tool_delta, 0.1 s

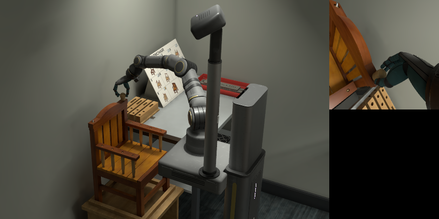R -220 1257 2498, 1 100 1, -99 1 16, 32, tips 12 17 105, 18 61 106, 3 61 106. Base. Camera 1782, 0 47 88, 100 0 0

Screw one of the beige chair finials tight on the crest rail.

R498498500499501458499t501501500m500500500 B500500500
